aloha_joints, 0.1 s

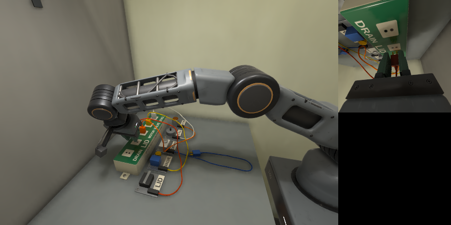R joints -11 57 45 -27 85 106, 665 35 99, 0 -47 -88, 100 -1 0, 20. Torso joints 412. Base. Camera 403 412 424, 27 -83 -48, -96 -29 -4
[-0.199, 0.992, 0.781, -0.476, 1.487, 1.844, 0.21, 0.412, 0.000, 0.000, 0.000]

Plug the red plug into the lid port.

[-0.199, 0.996, 0.789, -0.476, 1.477, 1.850, 0.00, 0.412, 0.000, 0.000, 0.000]
